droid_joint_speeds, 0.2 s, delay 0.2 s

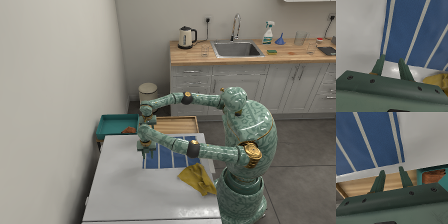R joints 119 4 -107 35 -106 114 -100, 686 -121 127, -4 0 -100, 100 2 -4, 38. L joints 118 4 -104 36 -108 114 -96, 683 111 128, -3 -1 -100, -100 -1 3, 38. Torso joints 183. Base. Camera 560 1096 1238, 0 -79 -61, -100 1 -1

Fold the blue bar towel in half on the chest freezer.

[0.00, -0.01, 0.00, -0.02, 0.00, 0.00, -0.01, 0.65, 0.00, -0.01, 0.00, -0.01, 0.00, 0.00, -0.01, 0.66, 0.000, 0.027, 0.012, 0.01]
